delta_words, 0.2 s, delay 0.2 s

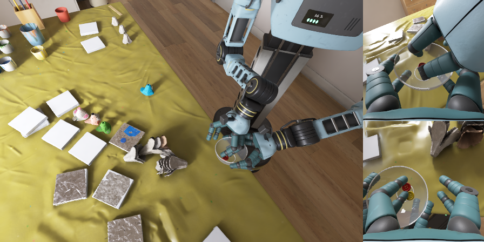R 150 578 273, -41 83 -39, -51 15 85, 60, tips 19 -38 131, 19 38 131, -19 38 131, -19 -41 131. L 185 576 241, -90 42 -13, -4 20 98, 93, tips 18 55 132, 19 -54 132, -19 -34 132, -19 34 132. Camera 1426, 3 84 53, 100 -3 0

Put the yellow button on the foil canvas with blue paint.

R right 2 up 4 away 3 tipnear 8 cw 2 tipright 2 open 1i500501500m500500500r500504500 L right 1 up 2 near 3 tipnear 8 cw 2 tipright 2 close 15t500490501i501515502m501515497r501485497
